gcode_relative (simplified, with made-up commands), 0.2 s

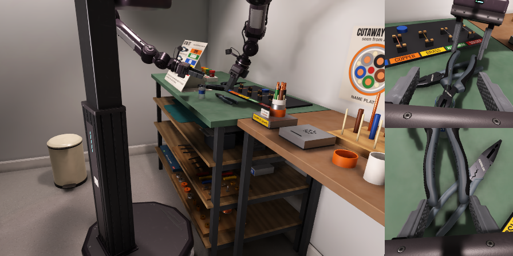R 489 -50 924, -19 38 -91, 90 44 0, 54. L 421 82 970, 67 -68 -30, -71 -71 0, 78. Base. Camera -422 -959 1187, 57 75 -35, 80 -60 2

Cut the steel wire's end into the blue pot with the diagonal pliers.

T1 G91 G1 X0.0 Y0.0 Z0.0 A0.0 B0.0 C0.0 S44.2
T2 G91 G1 X0.0 Y2.0 Z10.0 A3.6 B3.4 C-6.9 S78.3
